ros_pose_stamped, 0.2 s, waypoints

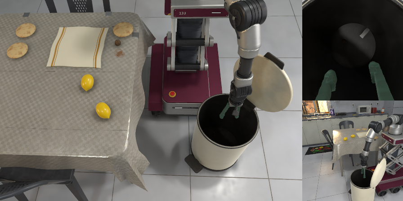R 530 210 508, 1 0 -100, 5 -100 0, 62. Camera 1163 -106 1745, -50 -8 -86, -5 100 -6
pose: {position: {x: 0.5296, y: 0.2105, z: 0.5081}, orientation: {x: -1.000, y: -0.025, z: -0.006, w: 0.001}}
gripper: {position: 0.0623}

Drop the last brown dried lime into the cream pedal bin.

pose: {position: {x: 0.5318, y: 0.2046, z: 0.5561}, orientation: {x: -1.000, y: -0.025, z: -0.005, w: 0.001}}
